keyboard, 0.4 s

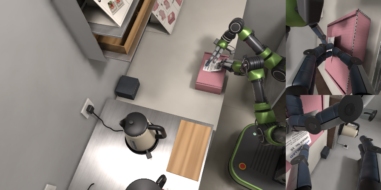R 189 1229 807, -62 27 -74, 10 -91 -41, 126, tips 0 -75 146, 12 74 147, -12 74 147. L 262 1273 805, -65 50 57, 49 85 -18, 0, tips 0 5 145, 12 -8 147, -12 -8 146. Base. Camera 1386, -14 88 45, 99 16 0

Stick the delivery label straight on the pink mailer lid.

R> f14 s1 thumb 0 -1 -2 L> d1 r1 s1
